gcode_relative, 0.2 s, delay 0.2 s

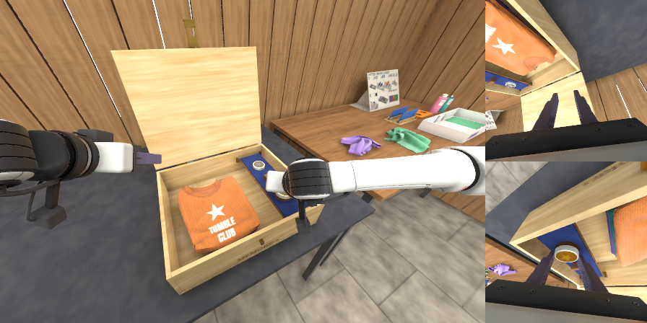R 515 -135 910, 64 -10 -76, 16 99 1, 59. L 487 245 1047, 79 -3 -62, 4 100 0, 39. Base. Head 0 38. Camera 156 0 1297, 79 0 -62, 0 -100 0

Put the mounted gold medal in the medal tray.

T1 G91 G1 X0.0 Y-0.3 Z-4.6 A0.0 B0.0 C0.0 S52.9
